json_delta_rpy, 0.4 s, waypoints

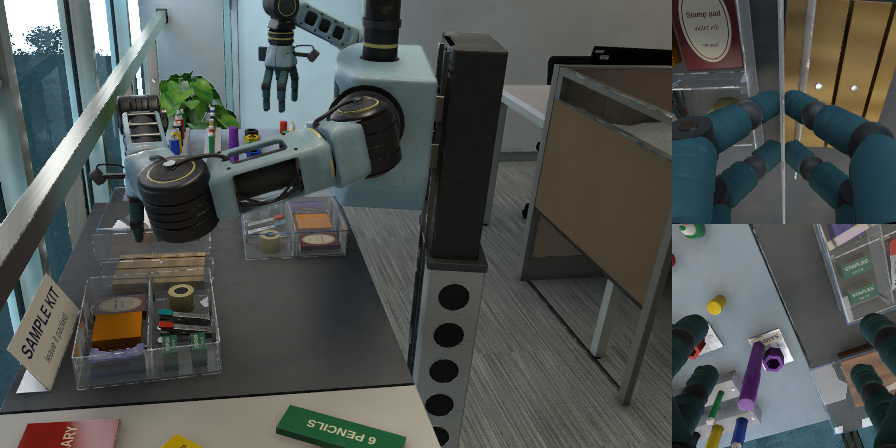R 271 -389 1061, 0 0 -100, 17 98 0, 90, tips 19 -53 131, 19 53 131, -19 53 131, -19 -53 131. L 453 85 926, 1 -1 -100, 24 -97 1, 0, tips 19 5 130, 19 -8 130, -19 -7 131, -19 6 131. Base. Camera 84 1127 1451, 3 -91 -42, -100 -5 4

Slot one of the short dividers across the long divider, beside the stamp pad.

{"right": {"position": {"x": -0.3, "y": 0.4, "z": 0.3}, "rotation": {"roll": -0.1, "pitch": 0.0, "yaw": 0.0}, "thumb": {"thumb_x": 0.0, "thumb_y": -0.2, "thumb_z": 0.0}, "middle": {"middle_x": 0.0, "middle_y": -0.1, "middle_z": 0.1}, "ring": {"ring_x": 0.0, "ring_y": -0.7, "ring_z": -0.1}}, "left": {"position": {"x": -21.3, "y": 105.7, "z": -6.4}, "rotation": {"roll": 0.4, "pitch": 0.6, "yaw": 2.5}, "thumb": {"thumb_x": 0.0, "thumb_y": -9.2, "thumb_z": -4.6}, "index": {"index_x": 0.0, "index_y": 13.5, "index_z": -6.7}, "middle": {"middle_x": 0.0, "middle_y": 15.2, "middle_z": -7.8}, "ring": {"ring_x": 0.0, "ring_y": -14.6, "ring_z": -7.6}}, "base": {"forward": 0.2, "left": 0.1, "turn_left": 0.0}}
